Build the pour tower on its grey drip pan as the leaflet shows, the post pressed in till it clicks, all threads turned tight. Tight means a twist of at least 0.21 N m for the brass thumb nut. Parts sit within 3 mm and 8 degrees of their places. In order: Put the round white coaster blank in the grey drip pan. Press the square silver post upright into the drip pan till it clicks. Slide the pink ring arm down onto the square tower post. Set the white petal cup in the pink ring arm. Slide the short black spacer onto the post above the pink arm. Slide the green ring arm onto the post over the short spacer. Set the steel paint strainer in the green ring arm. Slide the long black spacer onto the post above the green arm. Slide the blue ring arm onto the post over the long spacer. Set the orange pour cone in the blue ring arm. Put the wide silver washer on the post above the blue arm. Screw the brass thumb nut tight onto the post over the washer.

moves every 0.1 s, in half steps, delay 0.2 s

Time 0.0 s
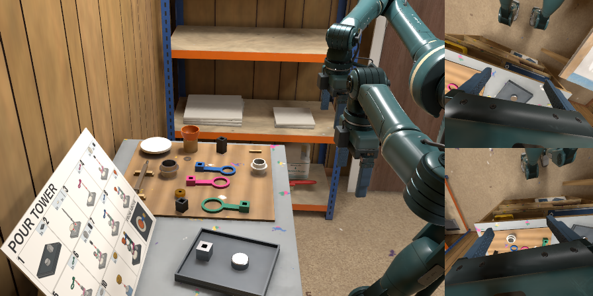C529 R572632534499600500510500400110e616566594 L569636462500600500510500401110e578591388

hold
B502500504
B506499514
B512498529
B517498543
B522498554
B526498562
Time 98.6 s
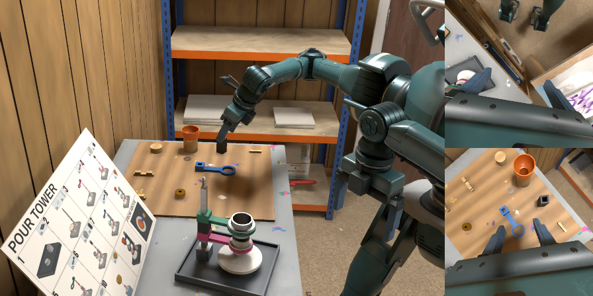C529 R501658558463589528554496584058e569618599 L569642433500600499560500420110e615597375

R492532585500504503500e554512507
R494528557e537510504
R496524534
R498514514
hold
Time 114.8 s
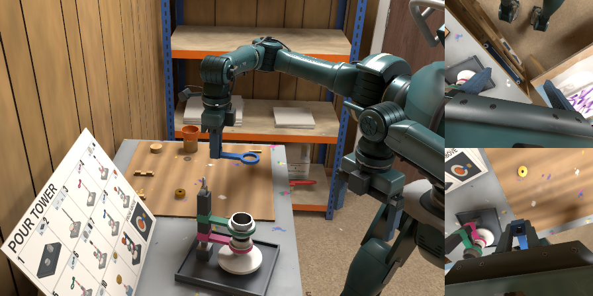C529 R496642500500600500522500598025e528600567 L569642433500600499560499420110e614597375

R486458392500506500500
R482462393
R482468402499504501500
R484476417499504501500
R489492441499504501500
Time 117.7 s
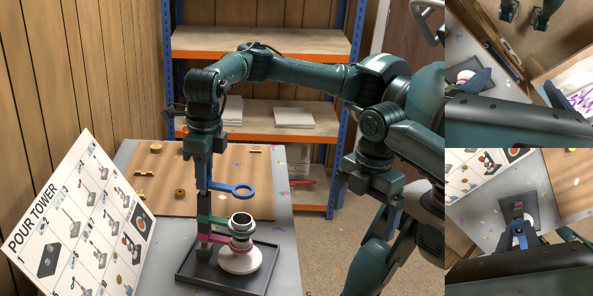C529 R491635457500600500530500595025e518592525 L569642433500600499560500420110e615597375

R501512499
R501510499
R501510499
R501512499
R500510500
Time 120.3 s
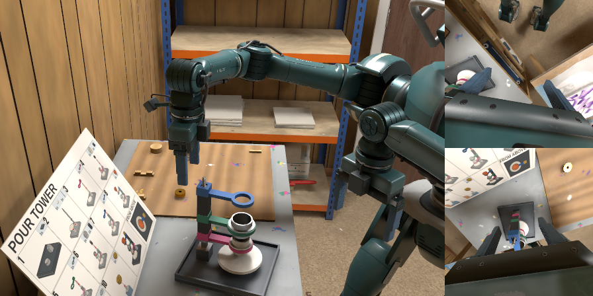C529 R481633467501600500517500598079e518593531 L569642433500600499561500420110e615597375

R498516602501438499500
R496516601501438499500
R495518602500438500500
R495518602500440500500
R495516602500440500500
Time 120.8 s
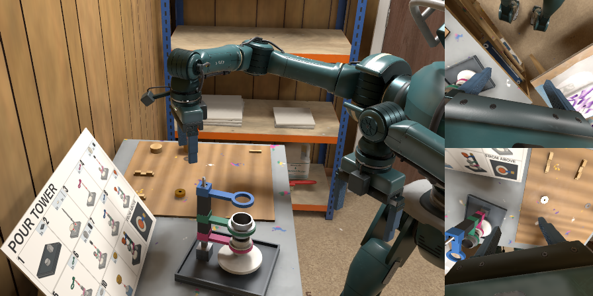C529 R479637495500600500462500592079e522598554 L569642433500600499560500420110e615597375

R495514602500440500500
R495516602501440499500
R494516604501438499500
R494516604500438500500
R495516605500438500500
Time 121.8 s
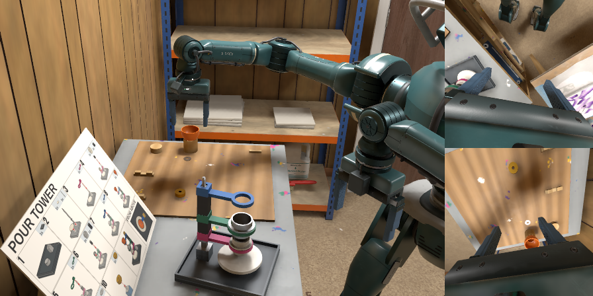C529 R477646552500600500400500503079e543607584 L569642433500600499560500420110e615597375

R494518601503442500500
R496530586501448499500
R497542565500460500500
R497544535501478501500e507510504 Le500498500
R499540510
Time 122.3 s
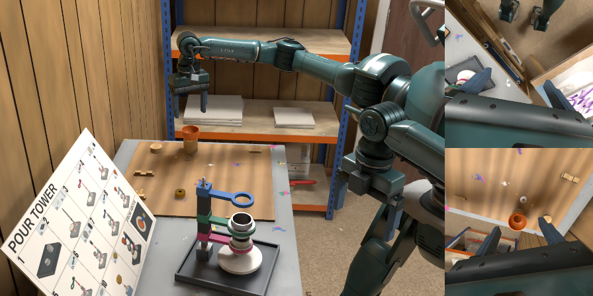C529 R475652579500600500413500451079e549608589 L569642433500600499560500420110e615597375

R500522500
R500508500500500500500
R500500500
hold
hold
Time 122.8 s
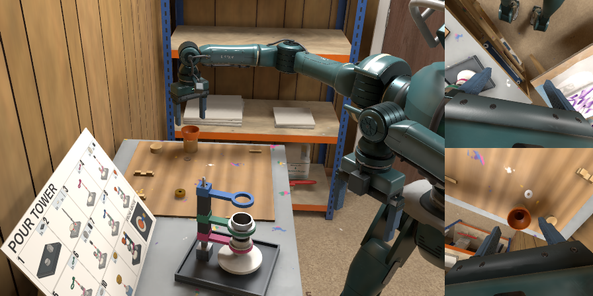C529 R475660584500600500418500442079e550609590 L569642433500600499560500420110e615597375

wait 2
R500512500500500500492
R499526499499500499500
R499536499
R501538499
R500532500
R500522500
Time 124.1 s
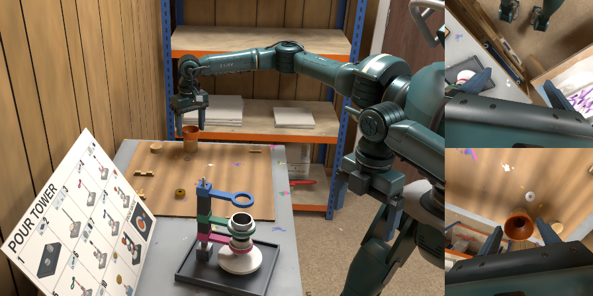C529 R475670583500600500418500442071e549609590 L569642433500600499560500420110e615597375

R500500500500500500500
hold
hold
hold
hold
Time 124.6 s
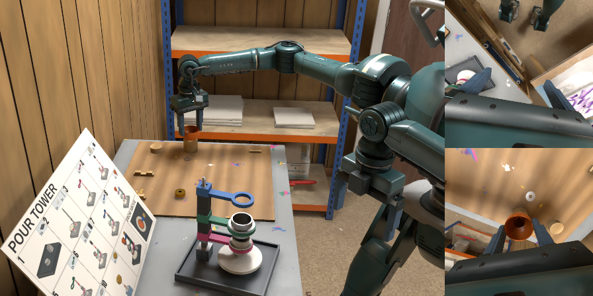C529 R475670583500600500418500442054e549609590 L569642433500600499560500420110e615597375

hold
R500480500
R499458499
R500436492500502500500
R505422477500506500500
R515430446500516500500
R524446413500524500500
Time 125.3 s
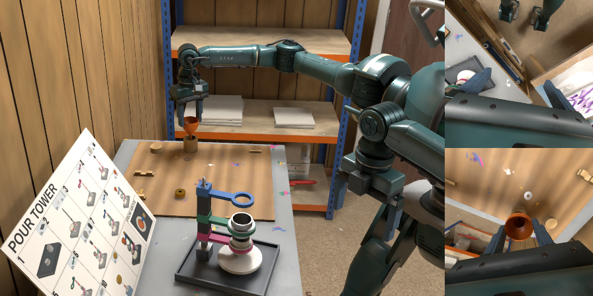C529 R475659582500600500418500443054e549609590 L569642433500600499560500420110e615597375

R528454397500528500500
R527454394500530500500
R527454394499530499500
R527456394499530499500
R527456394499530499500
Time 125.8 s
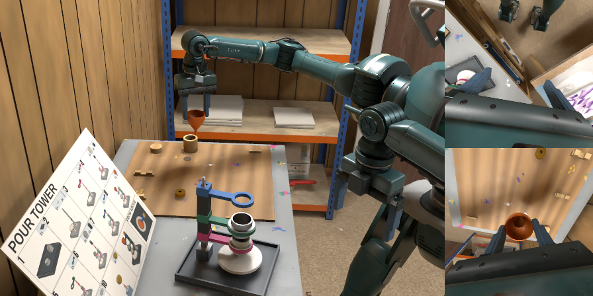C529 R481644558500600500407500464054e548608589 L569642433500600499560499420110e615597375

R527456394500530500500
R529458393500530500500e460478460
R530462391499530499500e462472456
R530466394499530499500e462470453
R529470393499530499500
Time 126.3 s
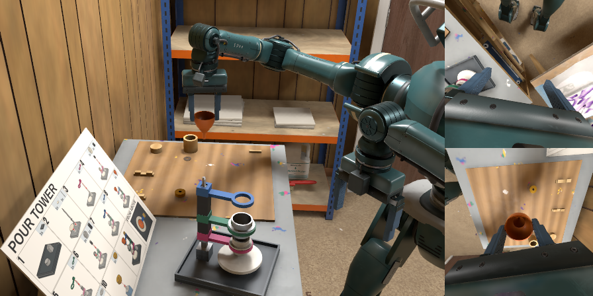C529 R489632529500600500400500492054e539604580 L569642433500600499560499420110e615596375

R530474389500532500500
R530478391500532500500
R533482388499532499500
R531486387499532499500
R531488387500532500500e473468417
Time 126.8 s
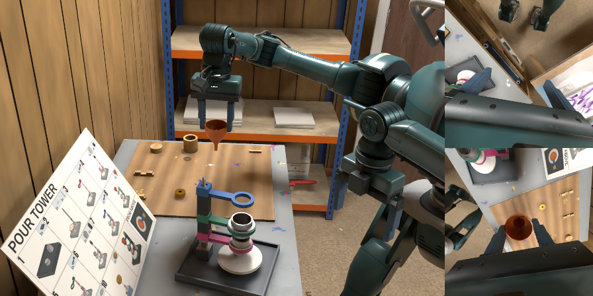C529 R497625499500600501402500521054e527597564 L569642433500600499560499420110e615596375

R533488388499532501500
R533486388499532501500
R530488391499530499500
R528494400499528499500
R525498414499524501500
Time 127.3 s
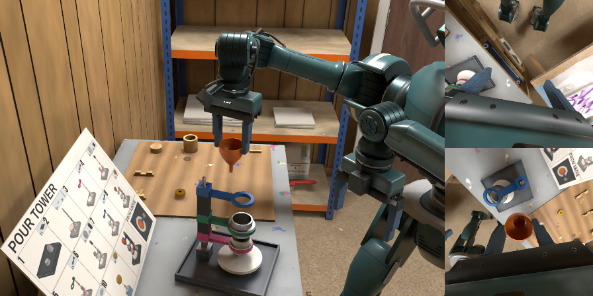C529 R506621468500600500413500549054e520589541 L569642433500600499560499420110e615596375

R518506440499518501500
R509514464500510500500
R504512484500504500500
hold
R500498500497500500500
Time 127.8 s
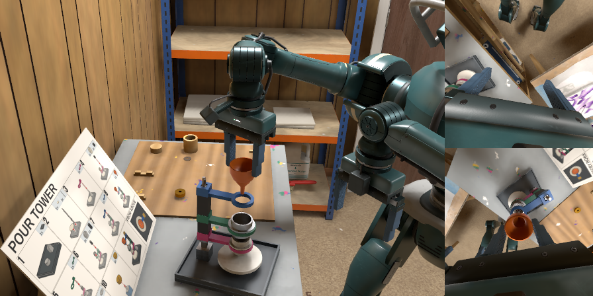C529 R511622450500600501423500563054e519586523 L569642433500600499560499420110e615596375

hold
R500500500500500500500
hold
hold
hold
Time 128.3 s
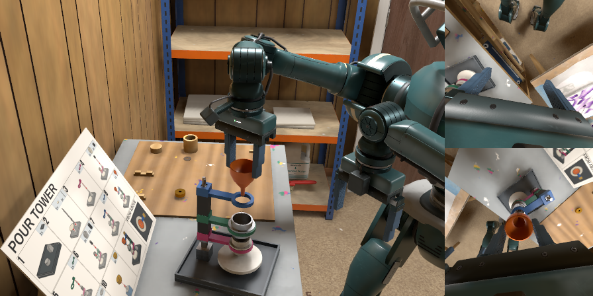C529 R511622450500600500423500564054e519586522 L569642433500600499560500420110e615596375

R500504500
R501506501
R500508503
R499510501
R500512500
R500510500
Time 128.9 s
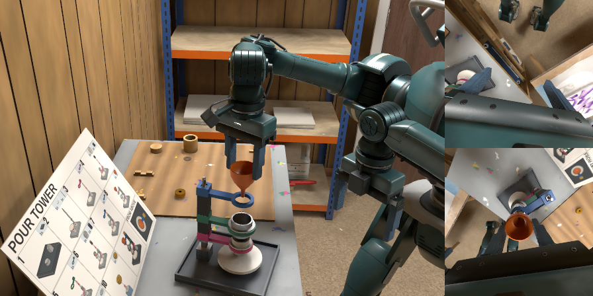C529 R511624451500600500423500563054e519587523 L569642433500600499560500420110e615596375

R500510500
R500510500
R500510500
R500510500
R500512500
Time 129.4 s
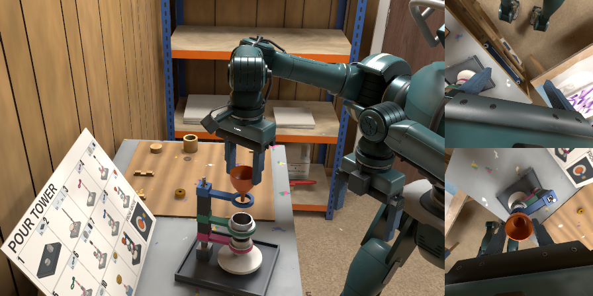C529 R511627450500600500423500564054e519588523 L569642433500600499561500420110e615596375

R500512500
R500510500
R500510500
R500510500
R500510500
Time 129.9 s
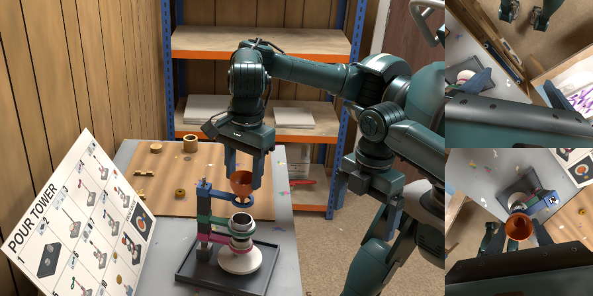C529 R511629450500600500423500563054e518590524 L569642433500600499560500420110e615596375

R500510500
R500510500
R500510500
R500510500
R501510501
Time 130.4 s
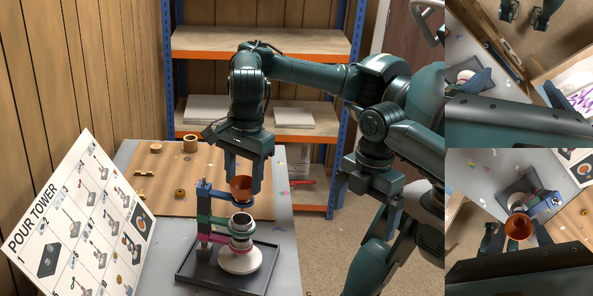C529 R511632450500600500423500564054e518591524 L569642433500600499560500420110e615596375

R501510501
R500506500
hold
hold
R500500500500500500515
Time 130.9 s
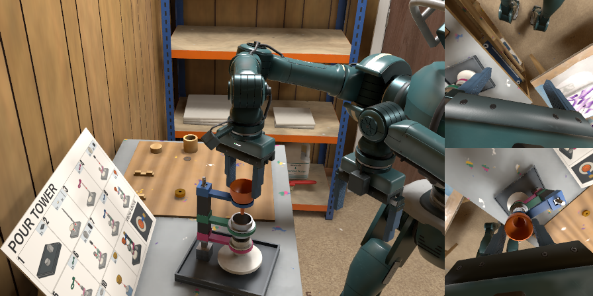C529 R511634451500600500423500564054e518592524 L569642433500600499560500420110e615596375

hold
hold
hold
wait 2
R500482503e503486503
R498462511e505478510
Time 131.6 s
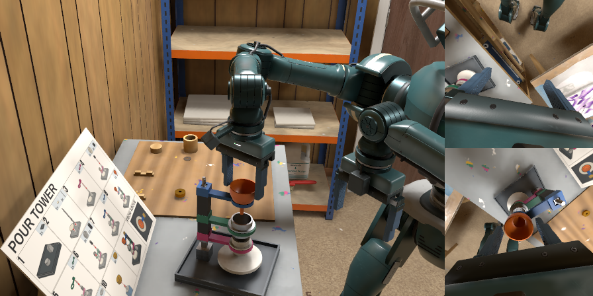C529 R511634451500600500423500564069e518592524 L569642433500600499560500420110e615596375

R494458544
R490468578500504500500
R487478600500516500500
R483488607500532500500
R482502598501546499500
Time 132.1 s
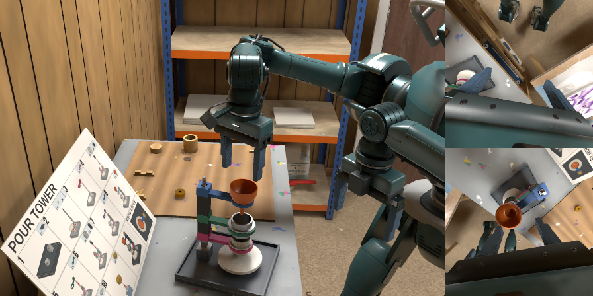C529 R510627460500600500424500564069e519589532 L569642433500600499561500420110e615596375

R482514584501556499500
R481520573501560499500
R482520566500560500500
R484522561500560500500
R484524559501558499500
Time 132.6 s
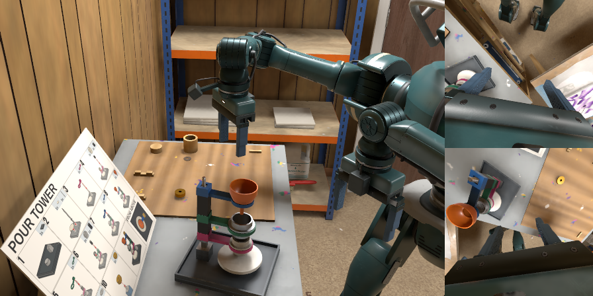C529 R505628485500600499458501591069e523593555 L569642433500600499560500420110e615596375

R485524557501558499500
R484524556501560501500
R484524556500560500500
R482526557501560499500
R481528559501560499500
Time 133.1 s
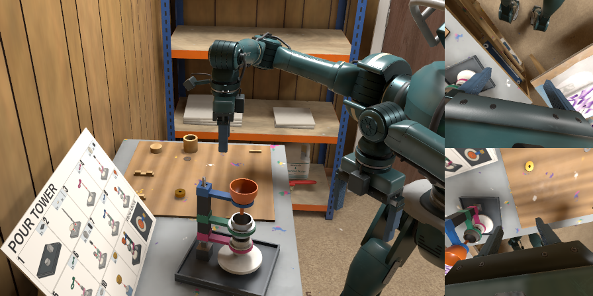C529 R501634501500600500514501599069e529599568 L569642433500600499560500420110e615596375

R479530560500560500500
R478530564500558500500
R476532570501558501500
R471536575501560501500
R469538578500558500500
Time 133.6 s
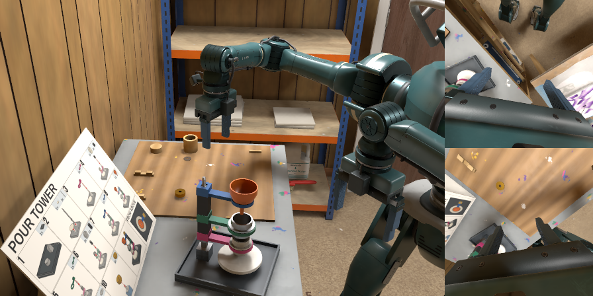C529 R495642517500600499565500576069e536604578 L569642433500600499560500420110e615596375

R465542588500558500500
R461544592500556500500
R458548595500552500500
R454550599501548501500
R453552601503546500500
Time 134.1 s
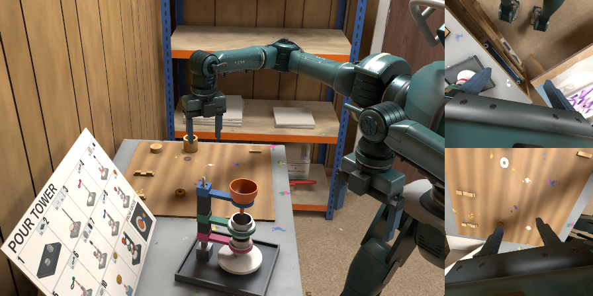C529 R487653540500600499595500530069e545607586 L569642433500600499560500420110e615596375

R454552594501544501500
R462556576501536501500
R472560556500524500500
R484552529500512500500
R496540507
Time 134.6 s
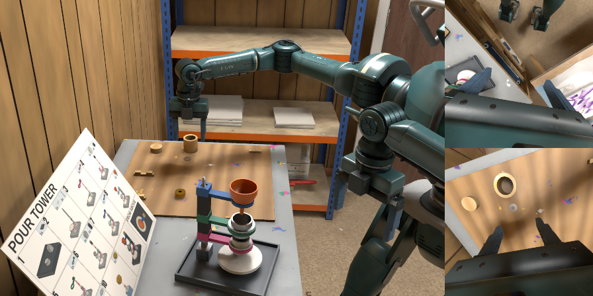C529 R475668566500600500599500488069e546608587 L569642433500600499560500420110e615596375

R501522499
R501508499
hold
hold
hold
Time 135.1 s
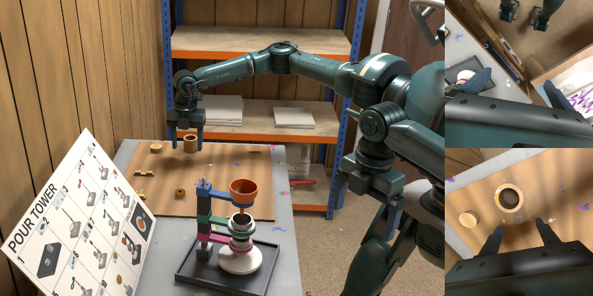C529 R473677569500600500599500483069e545609586 L569642433500600499561500420110e615596375

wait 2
R499508499500500500473
R499518499
R500528500
R500530500
R500526500
R500522500
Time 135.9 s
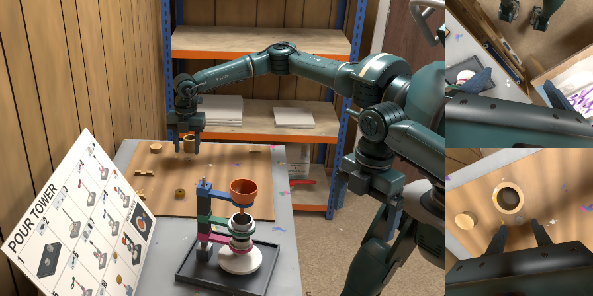C529 R473680569500600500599500483046e544609585 L569642433500600499560500420110e615596375

R500516500
R500510500
hold
hold
R500502500
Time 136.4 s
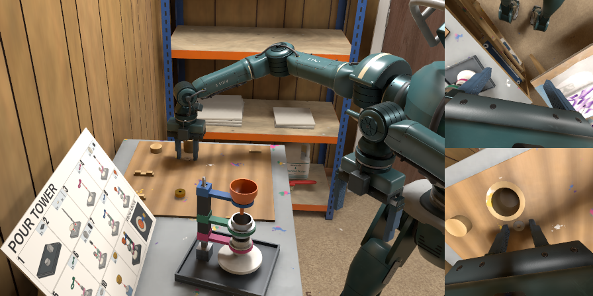C529 R473686569500600500599500483042e543609584 L569642433500600499560500420110e615596375

hold
hold
R500502500500500500478
hold
hold
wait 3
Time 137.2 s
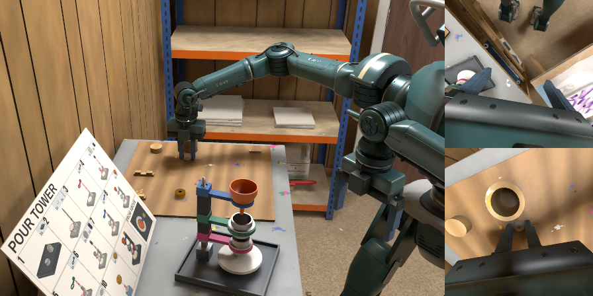C529 R473686569500600500599500483022e543609585 L569642433500600499560500420110e615596375

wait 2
R499482499
R500460494500496500500
R505442474500484500500
R508432450500470500500
R510432427500456500500
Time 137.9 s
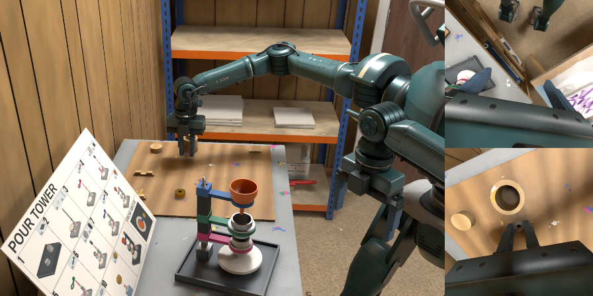C529 R473680568500600500599500486022e544609585 L569642433500600499560500420110e615596375

R514434412500446500500
R515438405500444500500
R515438402500442500500
R516438403499442499500
R515438405499442499500
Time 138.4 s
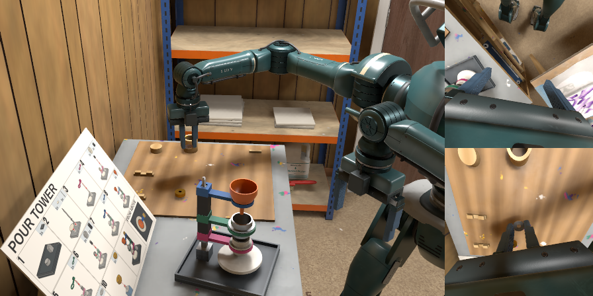C529 R476662546499600500595501531022e542608584 L569642433500600499560499420110e615596375

R515442405501442499500
R515446405500442500500e462482453
R515452405499442499500e463478449
R516456403500442500500e461476442
R515460405500444500500e462480438
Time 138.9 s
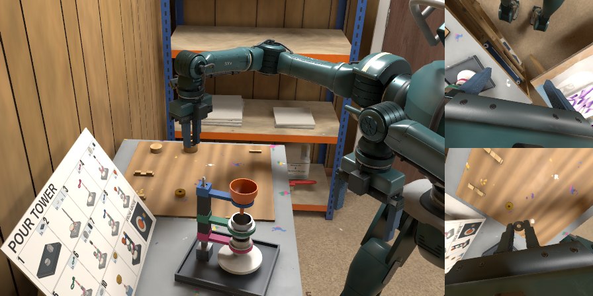C529 R480646520500600500564500577022e533605574 L569642433500600499560499420110e615596375

R515462405499444499500
R517468406499444499500
R516470403500442500500
R516472403500442500500
R516474403500442500500
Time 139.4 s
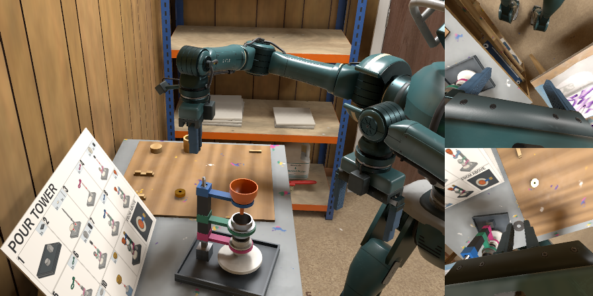C529 R485635493500600500515500599022e523599557 L569642433500600499560499420110e615597375

R515476405499442501500
R515478407499444501500
R515482416500448500500
R513486427499456499500
R509498446497468500500
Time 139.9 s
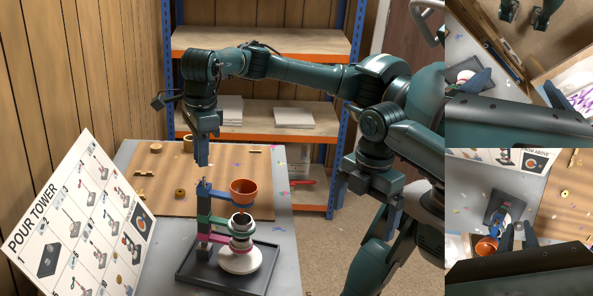C529 R489628467500600500461500592022e518595535 L569642433500600499560499420110e615597375

R506510467499480501500
R502510486
R501504496500498500500
R500500500
hold
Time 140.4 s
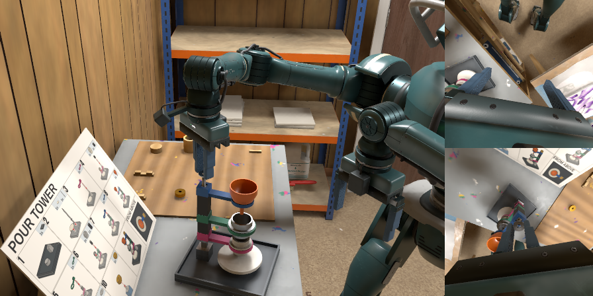C529 R491629457500600500442500582022e517594524 L569642433500600499560500420110e615597375

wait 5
R499502501
R499506501
R500510500
R500508500
R500506500
R500506500
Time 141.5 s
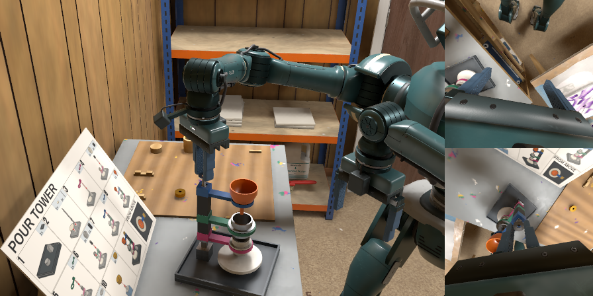C529 R491630457500600500442500581022e517595524 L569642433500600499561500420110e615597375

R500508500
R500510500
R500510500
R500510500
R500512500
